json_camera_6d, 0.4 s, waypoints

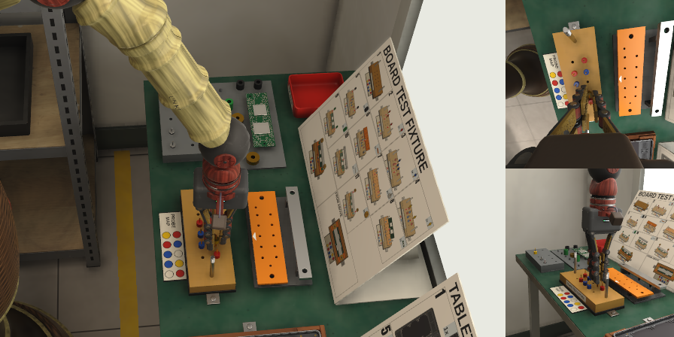R -66 123 1553, -8 60 80, 100 2 8, 9. Camera 1386, 7 -60 -80
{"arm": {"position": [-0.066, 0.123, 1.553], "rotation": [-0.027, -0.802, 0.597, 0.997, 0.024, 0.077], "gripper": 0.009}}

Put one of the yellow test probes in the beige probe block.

{"arm": {"position": [-0.067, 0.131, 1.565], "rotation": [-0.027, -0.802, 0.596, 0.997, 0.024, 0.077], "gripper": 0.000}}
